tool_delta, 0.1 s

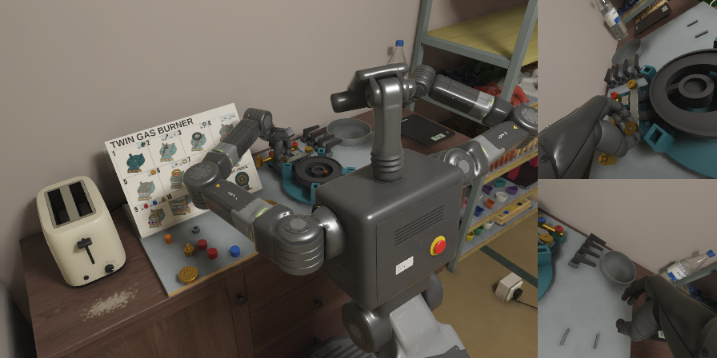R 377 679 1229, 0 100 0, -30 0 95, 33, tips 15 23 124, 24 71 126, 7 71 125, -10 40 66, -21 40 59. L 3 767 1177, -1 100 -1, -53 -1 -85, 15, tips 23 -33 123, 25 -66 125, 5 -59 123, -10 -41 58, -21 -40 53. Base. Camera 847, -3 59 81, 100 5 0

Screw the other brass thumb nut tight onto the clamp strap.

R500500500500500500499t499500500m500500500r500500500l499500499 L503498499501501535485t493464482i496523491m500510494r499499499l500499499 B500500500
